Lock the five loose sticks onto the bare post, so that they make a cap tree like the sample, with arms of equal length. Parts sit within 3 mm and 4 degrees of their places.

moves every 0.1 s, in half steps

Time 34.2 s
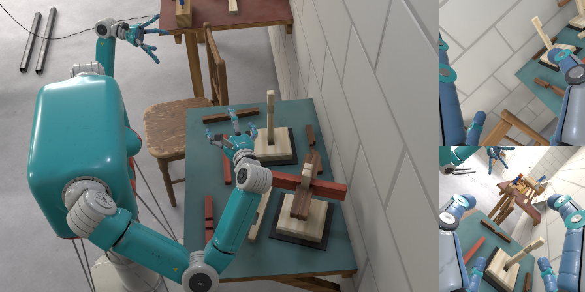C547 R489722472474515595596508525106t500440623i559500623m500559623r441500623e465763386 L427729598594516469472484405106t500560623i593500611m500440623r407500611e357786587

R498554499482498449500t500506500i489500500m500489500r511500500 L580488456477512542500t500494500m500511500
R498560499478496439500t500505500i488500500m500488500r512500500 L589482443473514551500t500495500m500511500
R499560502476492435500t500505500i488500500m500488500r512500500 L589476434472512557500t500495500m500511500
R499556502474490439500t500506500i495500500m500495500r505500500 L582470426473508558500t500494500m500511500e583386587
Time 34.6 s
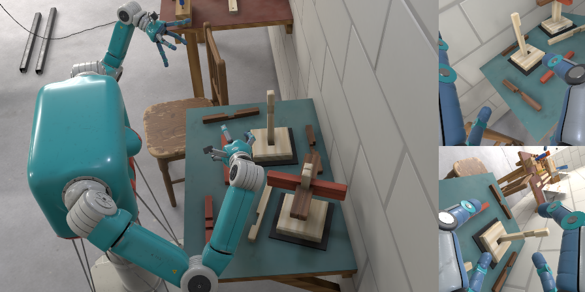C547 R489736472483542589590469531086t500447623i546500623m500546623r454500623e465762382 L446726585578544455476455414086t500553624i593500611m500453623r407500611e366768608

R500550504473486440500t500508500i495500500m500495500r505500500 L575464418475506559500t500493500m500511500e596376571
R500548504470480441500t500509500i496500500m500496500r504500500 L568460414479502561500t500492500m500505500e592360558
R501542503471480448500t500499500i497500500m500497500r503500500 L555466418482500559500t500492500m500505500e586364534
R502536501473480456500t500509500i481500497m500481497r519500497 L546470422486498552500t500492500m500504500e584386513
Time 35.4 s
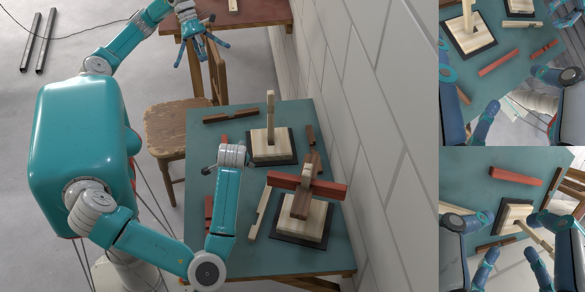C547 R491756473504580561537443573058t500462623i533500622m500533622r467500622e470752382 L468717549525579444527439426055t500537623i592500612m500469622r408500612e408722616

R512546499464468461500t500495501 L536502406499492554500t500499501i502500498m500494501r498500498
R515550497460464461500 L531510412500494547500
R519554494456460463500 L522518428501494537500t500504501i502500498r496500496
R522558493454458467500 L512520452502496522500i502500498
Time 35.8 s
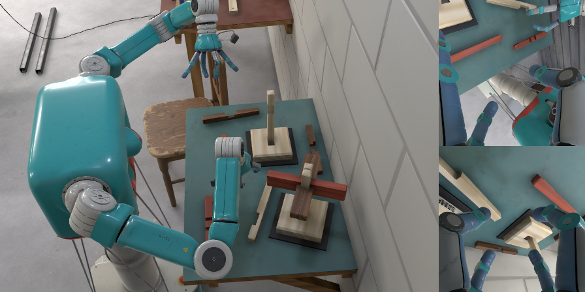C547 R496768471515592536498464593069t500459623i541500623m500541623r459500623e474746386 L474721532500584445549453427058t500536623i591500613m500465623r409500613e429717603

R527562492455458469500i501500500m500501500r499500500 L502516474500498509500
R528566490457460475500 L499508488
R532570487457462479500 L497502496500500500500i504500497
R531568489463468485500 L498498499
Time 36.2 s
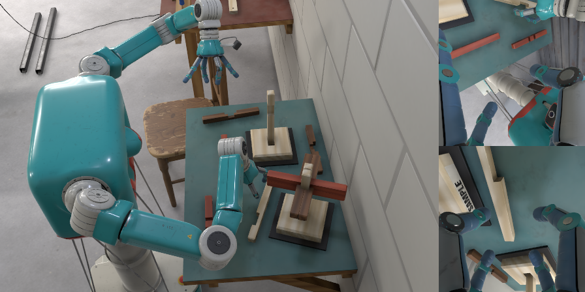C547 R503784469525596510466499594069t500459623i541500623m500541623r459500623e477743392 L474723530498584445551454427059t500537623i591500613m500464623r408500612e432718600

R525558491473476488500
R517542493483484493500 Li503500497
R508524498 Li503500497
R503512499498498499500 Li503500497
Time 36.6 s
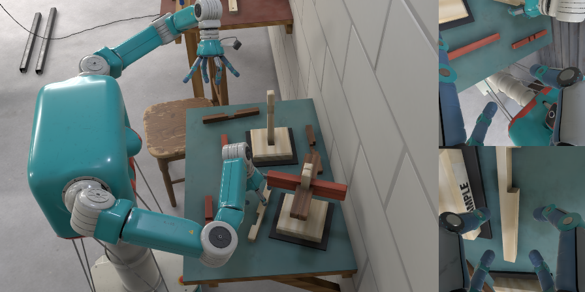C547 R507793467528596502457511590069t500459623i541500623m500541623r459500623e477744396 L474723530498584445551454427059t500537623i593500612m500464623r408500612e432718600

Li502500498
R498498499
hold
Li502500498
Li502500498
Li502500498
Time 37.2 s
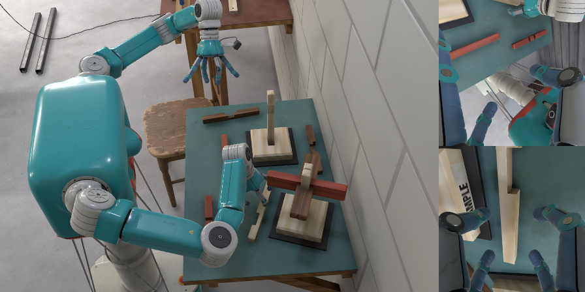C547 R507793467528596502457511589069t500459623i541500623m500541623r459500623e477745396 L474723530498584445551454427059t500537623i591500613m500464623r408500612e432718600

R497494501 L496494500
hold
Li504500497
hold
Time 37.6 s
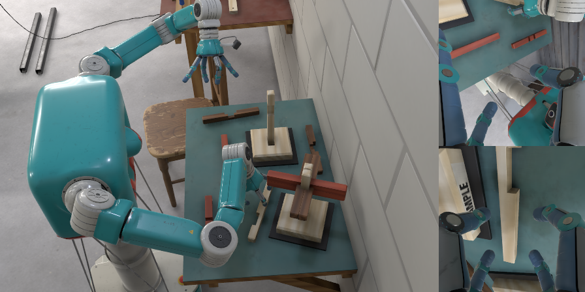C547 R507793467528596502457511590069t500459623i541500623m500541623r459500623e477745396 L474722530498584445551454427059t500537623i591500613m500464623r408500612e432718600

hold
R500500500t500505500i495500500m500495500r505500500 Li503500497
R504506502 Li503500497
R507514504t500505500i495500500m500495500r505500500 Li503500497
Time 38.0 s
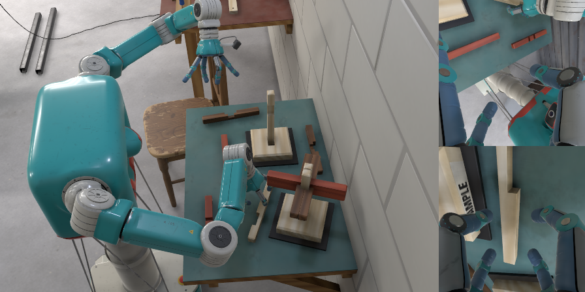C547 R508794468528596502457511590062t500463623i538500623m500538623r462500623e477745396 L474722530498584445551454427059t500537623i593500612m500464623r408500612e432718600

R512520504501502498500t500505500i495500500m500495500r505500500 Li502500498
R512524504t500505500i495500500m500495500r505500500
R512528504t500505500i495500500m500495500r505500500
R510526503t500505500i495500500m500495500r505500500 Li502500498
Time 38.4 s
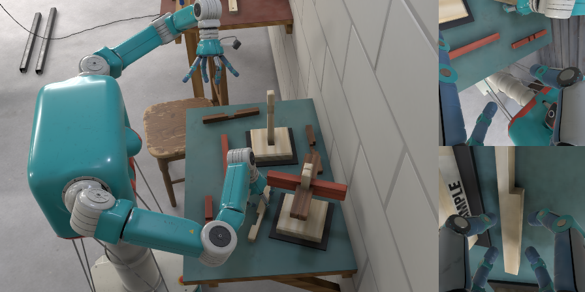C547 R511800469528596502458511590051t500468623i533500623m500533623r467500623e476747398 L474722530498584445551454427059t500537623i592500612m500464623r408500612e432718600

R506520501t500505500i495500500m500495500r505500500 Li502500498
R503514499t500505500i495500500m500495500r505500500 Li502500498
R501508498t500505500i495500500m500495500r505500500
R500504500t500505500i495500500m500495500r505500500
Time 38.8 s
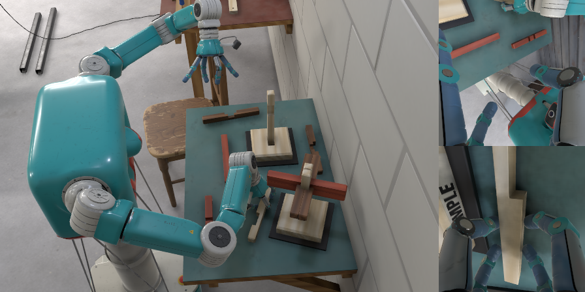C547 R512804469529596502458511590040t500474623i528500623m500527623r473500623e475749399 L474722530498584445551454427059t500537623i590500614m500464623r408500612e432718600

R500502500t500505500i495500500m500495500r505500500
Ri499500500m500495500r505500500
Rt500506497i492500497m500492497r508500497
Rt500518491i475500488m500476488r525500488
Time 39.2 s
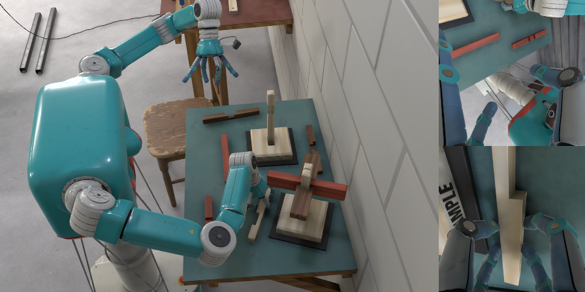C547 R512804469528596502458511590034t500477623i526500623m500525623r476500623e475749399 L474722530498584445551454427059t500537623i590500614m500464623r408500612e432718600

Rt500528483i462500475m500463475r537500475
Rt500529481i459500469m500460469r538500471
Rt500527483m500460469r536500474
Rt500526483i459500469
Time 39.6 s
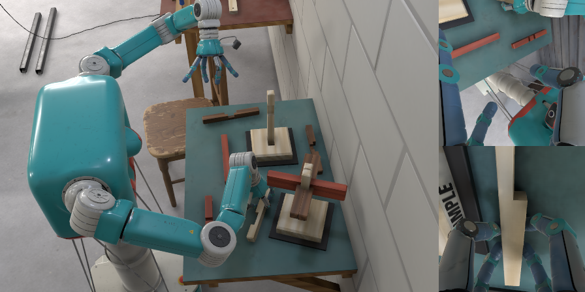C547 R512804469528596502458511590030t500481621i524500623m500524623r480500621e475749399 L474722530498584445551454427059t500537623i590500614m500464623r408500612e432718600

Rt500525484r535500475
R498496499m501459468
R498490499
R497480501
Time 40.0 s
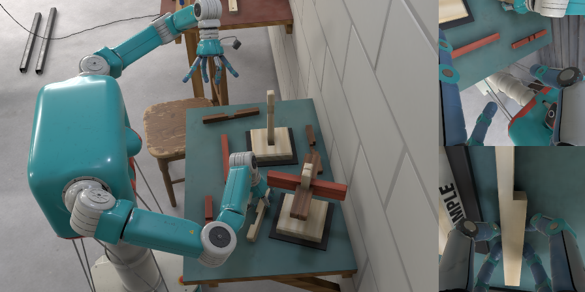C547 R512803469528596502458511590030t500481621i524500623m500524623r480500621e475749399 L474722530498584445551454427059t500537623i590500614m500464623r408500612e432718600

R492466507503504504500
R484454517507512508500
R473442529513524514500
R463436539518534521500i459501469m501459468r535501475
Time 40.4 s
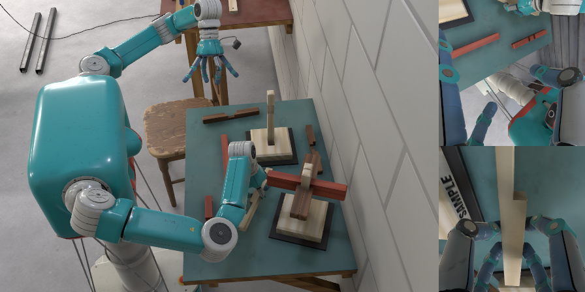C547 R507793473521598506470501595030t500481621i524500623m500524623r480500621e477747400 L474722530498584445551454427059t500537623i590500614m500464623r408500612e432718600

R458438545522544527500i459501469m501459468r535501476
R456444549523550533500i459501469m502459468r535501476
R459448548521554538500i459501469m502459468r535501476
R463454544517554541500t500525485i459501469m502459468r535502476
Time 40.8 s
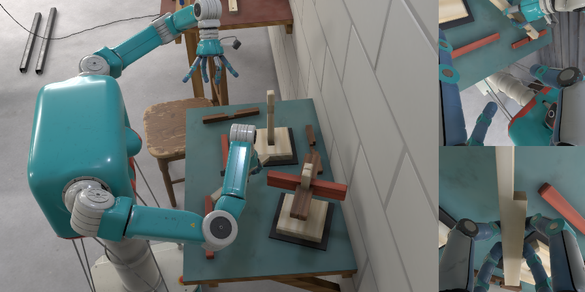C547 R498781484499598518510482598030t500481621i524500623m500524623r480500621e477747407 L474722530498584445551454427059t500537623i590500614m500464623r408500612e432718600

R470460539514554542500i459502468m502459467r535502475
R475464534512554545500i459502468m502459467r535502475
R479466532508552545500i459502468m502459467r535502476
R483468532504552548500i459502468m502459467r535502476
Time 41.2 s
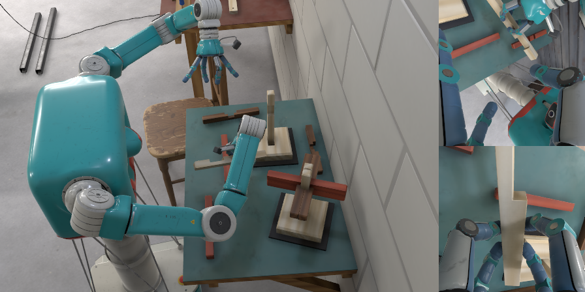C547 R492774492476592531554486583030t500481621i524500623m500524623r479500621e476749414 L474722530498584445551454427059t500537623i590500614m500464623r408500612e432718600

R485470533501550548500i459502468m502459467r534502476
R488472532498548551500i459502468m502459467r534502476
R487472534494546554500i459502468m502459467r534502476
R488472535491542552500t501524485i459502467m503459466r534502476
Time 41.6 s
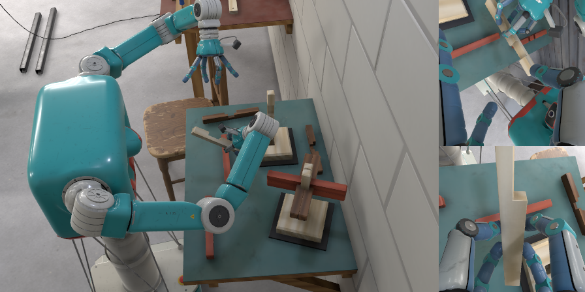C547 R489768500454579541580516558030t500481621i524500623m500524623r479500621e474750421 L474722530498584445551454427059t500537623i590500614m500464623r408500612e432718600

R488470539488540552500i459502467m503459466r534502476
R486470540487538554500i459502467m503459466r534502477
R487470538485532549500i459502467m503459466r534503477
R489474533486526543500t501524486i459502467m503459466r534503477
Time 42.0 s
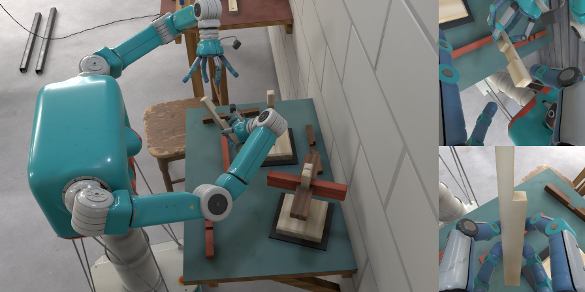C547 R487761509438562548578553533030t500481621i524500623m500524623r479500621e473748430 L474722530498584445551454427059t500537623i590500614m500464623r408500612e432718600

R490480524490518531500t501524486i459502467m503459466r534503477
R492486516495510518500t501524486i459502467m503459466r534503478
R496492507498506508500t501524486i459502466m503459465r534503477
R499496502499502502500t501524486i458502466m503459465r533503478
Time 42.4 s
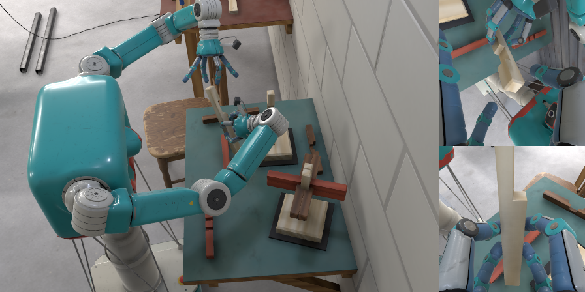C547 R485759512434555551573564525030t500480621i524500623m500524623r479500621e472747434 L474722530498584445551454427059t500537623i590500614m500464623r408500612e432718600

R498498499t501524486i458502466m503459465r533503478
Rt501524486i458502466m503458465r533503478
Rt501524486i459503467m503458465r533503478 L498498499t500496500i506500495m500504500
Rt501524486i459503467m503458465r533503478 L498502499496494503500t500495500
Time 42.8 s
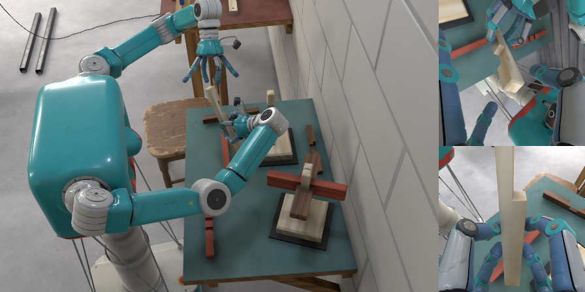C547 R485759512434556550573564525030t500480621i524500623m500524623r479500621e472747434 L474723530498584445551453428057t500535623i592500613m500465623r408500612e432718600

Rt501523486i459503466m503459464r533503478 L496508498494488506500t500495500i506500495m500504500
Rt501523487i459503466m503459465r533503479 L496514495494482508500t500495500m500504500
Rt501523487i459503466m503459465r533503479 L498520492492480507500t500495500m500504500
Rt501523487i458503466m503458465r533503479 L498524487493482505500t500495500m500504500
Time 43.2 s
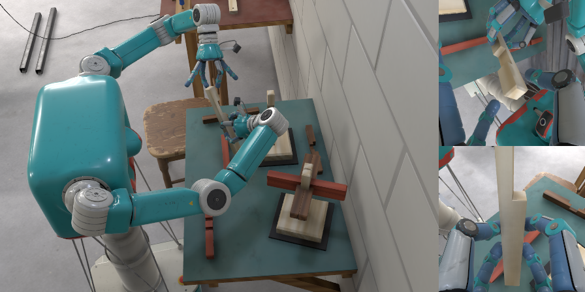C547 R485759512434556550573564525030t500480621i524500623m500524623r479500621e472747434 L474727528501580441563453438046t500529623i596500609m500470623r408500612e429721603

Rt501523487i459503466m503458464r533503479 L497524485495486504500t500495500m500504500
Rt501523487i458503465m503458464r533503479 L498522483t500495500m500504500
Rt501523487i458503465m503458464r532503479 L499518486t500495500m500504500
Rt501523487i458503465m503459465r532504479 L499512488t500495500m500504500
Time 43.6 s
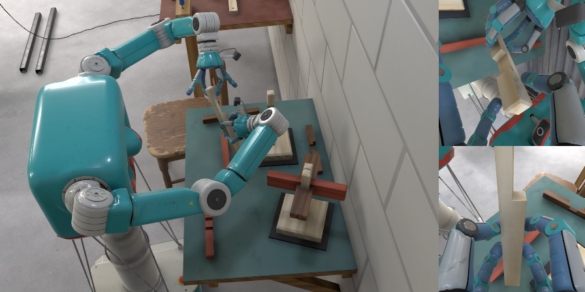C547 R485759512434556550573564525030t500480621i524500623m500523623r479500621e472747434 L474732525503580440566453441035t500523623i596500609m500474623r408500612e429724603

Rt501523487i459503465m503458464r532504479 L499506493t500495500m500504500
Rt501523487i459503465m503458463r532504479 L497502496t500495500m500504500
Rt501523487i459503465m504458463r532504479 Lt500495500m500504500
Rt501523487i459503465m504458464r532504480 L498498499t500495500m500504500
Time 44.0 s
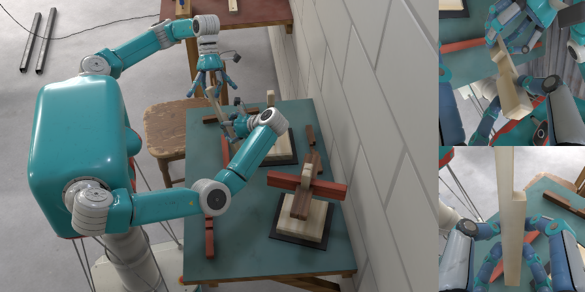C547 R485759512434556550573564525030t500480621i524500623m500523623r479500621e472747434 L474733524503580440566453441026t500518623i596500609m500478623r408500612e429725603

Ri458503465m504459465r532504480 Lt500495500m500504500
Rt501523487i458503464m504459464r532504480 Lt500501500m500504500
Rt501523487i459503465m504459464r532504480 Lm500504500
Rt501523487i459503466m504458463r532504480 Lt500493497m500507497
